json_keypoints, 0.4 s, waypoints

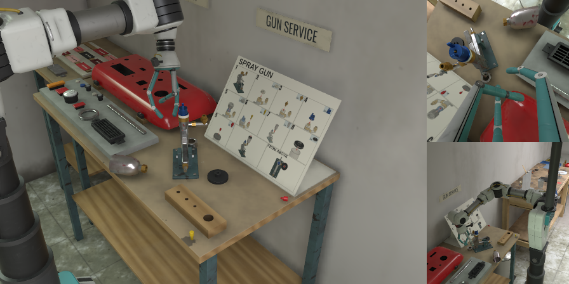R 545 -14 117, -20 -33 -92, -7 94 -32, 62, tips 0 53 154, 26 15 200, -25 15 200. Base. Camera -129 -1076 814, 53 66 -54, 78 -63 0
{"arm": {"points": [568.6, 25.6, 227.5, 547.9, -52.6, 129.9, 542.5, 24.8, 103.4], "thumb": [0.0, 53.1, 154.2], "index": [25.5, 14.8, 199.9], "middle": [-25.5, 14.8, 199.5]}, "base": [0.0, 0.0, 0.000]}

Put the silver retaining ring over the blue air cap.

{"arm": {"points": [606.0, 19.7, 152.1, 572.0, -75.5, 75.4, 594.9, -11.4, 29.6], "thumb": [0.0, 53.2, 154.1], "index": [25.4, 14.8, 199.9], "middle": [-25.2, 14.7, 199.5]}}
